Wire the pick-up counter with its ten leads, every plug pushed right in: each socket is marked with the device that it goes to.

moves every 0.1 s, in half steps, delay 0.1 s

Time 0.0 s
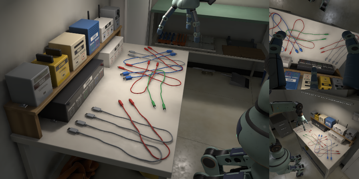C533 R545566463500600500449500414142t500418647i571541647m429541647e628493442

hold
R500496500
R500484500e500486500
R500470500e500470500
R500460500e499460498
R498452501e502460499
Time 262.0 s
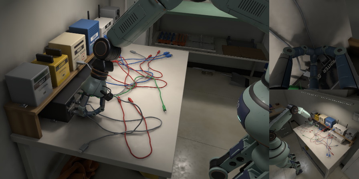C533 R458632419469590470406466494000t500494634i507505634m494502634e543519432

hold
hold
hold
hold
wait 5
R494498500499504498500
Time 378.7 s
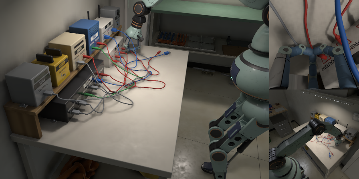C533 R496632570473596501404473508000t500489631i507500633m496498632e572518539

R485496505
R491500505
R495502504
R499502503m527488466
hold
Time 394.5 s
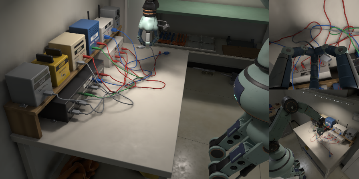C533 R518602513500600500409500458000t500494632i509503632m496503633e580486485

B500502500
B500504500
B500506500
B500507500
B500508500
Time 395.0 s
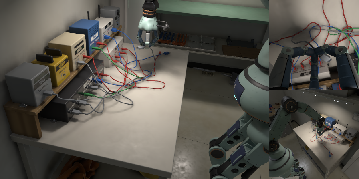C533 R517602511500600500409500458000t500494632i509503632m496503633e579486483

B500508500
B500509500
B500510500
B500510500
B500510500
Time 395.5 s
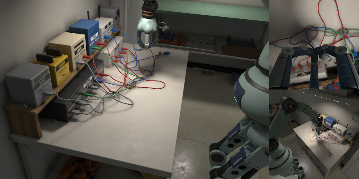C533 R516602506500600500409500458000t500494632i509503632m496503633e578486478

B500510499
B500510499
B500509500
B500508500
B500507500
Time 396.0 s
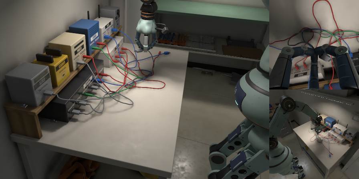C533 R515602501500600500409500458000t500494632i509503633m496503633e577486473

B500505500
B500504500
hold
hold
B500501500
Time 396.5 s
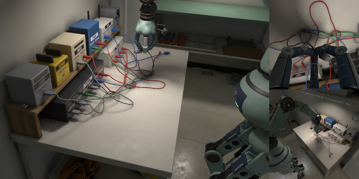C533 R514602499500600500409500458000t500494632i509503633m496503633e576486471

B500503500
B500504500
B500505500
B500507500
B500508500
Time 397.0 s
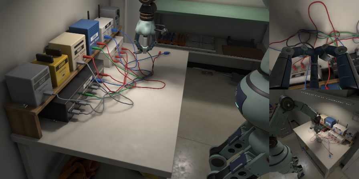C533 R514602497500600500409500458000t500494632i509503633m496503633e575486469

B500508500
B500509500
B500510500
B500510500
B500510500
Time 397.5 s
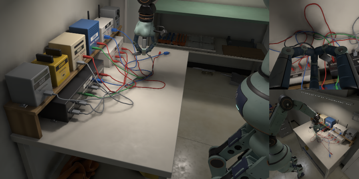C533 R512602493500600500409500458000t500494632i509503633m496503633e574486464

B500510500
B500510500
B500509500
B500508500
B500507500
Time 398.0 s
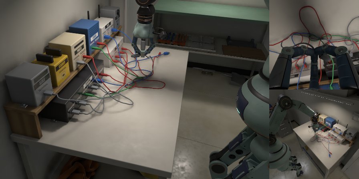C533 R511602487500600500409500458000t500494632i509503633m496503633e573486459

B500505500
B500504500
hold
hold
B500501500
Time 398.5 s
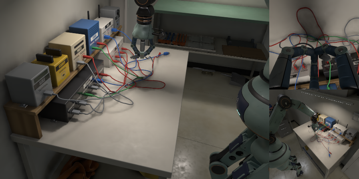C533 R510602485500600500409500458000t500494632i509503633m496503633e572486458

B500502500
B500504500
B500506500
B500507500
B500508500
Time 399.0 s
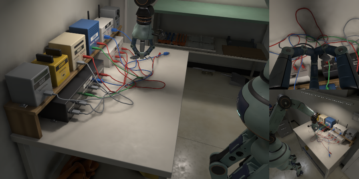C533 R510602484500600500409500458000t500493632i509503633m496503633e572486455

B500508500
B500509500
B500510500
B500511500
B500510500
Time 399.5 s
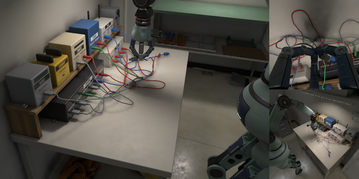C533 R509602479500600500409500458000t500493632i509503633m496503633e570486450

B500510499
B500509499
B500508500
B500507500
B500507500
